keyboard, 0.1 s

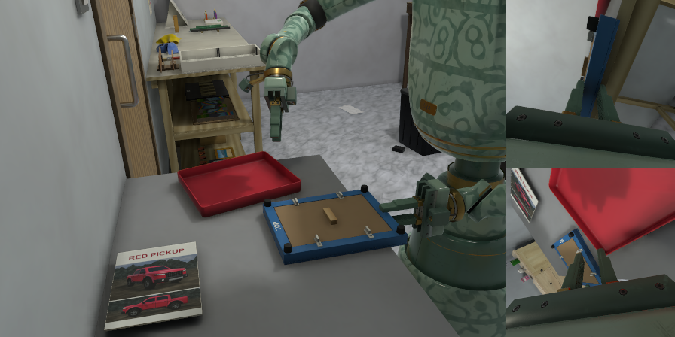R 30 383 973, -9 79 -61, 13 62 78, 24. L 240 495 779, -99 0 -17, 0 100 0, 23. Base. Camera 506, -3 43 90, 100 6 0

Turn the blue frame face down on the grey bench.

L> f1 x23
